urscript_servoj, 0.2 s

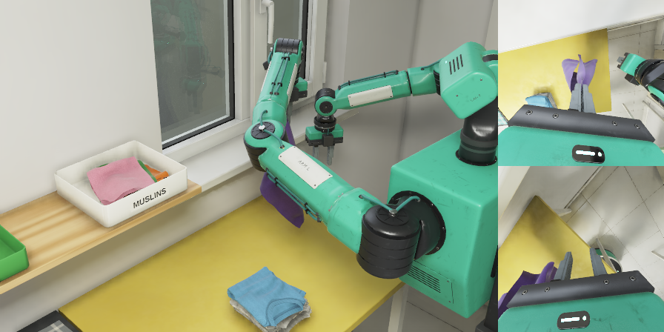R joints 100 37 -115 82 101 -73 -109, 682 -258 942, 0 0 -100, -50 -87 0, 34. L joints 94 -6 -69 51 78 -108 37, 689 -88 1140, 1 1 -100, -30 -95 -2, 2. Torso joints 647. Base. Camera -458 1077 1907, 65 -58 -49, -67 -75 0
servoj([1.7535, 0.6434, -2.0086, 1.4253, 1.7699, -1.2707, -1.9004]) # right
rq_move(175) # right
servoj([1.6341, -0.1035, -1.2040, 0.8827, 1.3662, -1.8901, 0.6532]) # left
rq_move(250) # left
set_torso([0.647])
set_base([0.000, 0.000, 0.0000])

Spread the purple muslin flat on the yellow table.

rq_move(246) # left
